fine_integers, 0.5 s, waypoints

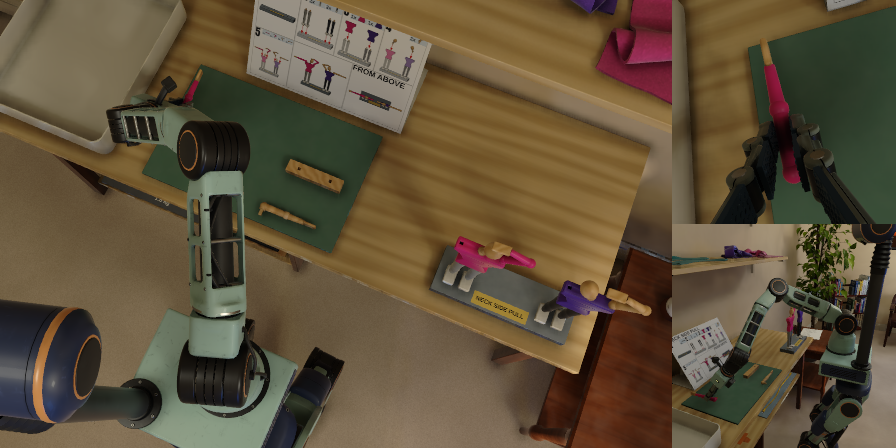R 548 401 76, 56 5 -82, 3 -100 -4, 14. Base. Camera 59 -198 1481, 25 10 -96, 39 -92 0
54765,40134,7557,-29529,-220,-9132,1418,0,0,0

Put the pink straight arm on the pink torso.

54957,41942,18385,-24314,-1279,-6821,0,0,-2,0
